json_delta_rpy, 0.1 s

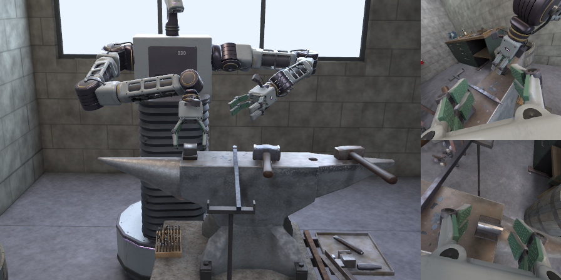R 639 52 849, 57 -5 -82, -10 -100 -1, 85. L 545 244 942, 60 -73 -33, -77 -63 -1, 85. Camera 2102 -12 1310, -95 9 -29, 9 100 1

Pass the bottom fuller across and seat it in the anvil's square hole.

{"right": {"position": {"x": -4.4, "y": 0.2, "z": 8.5}}}
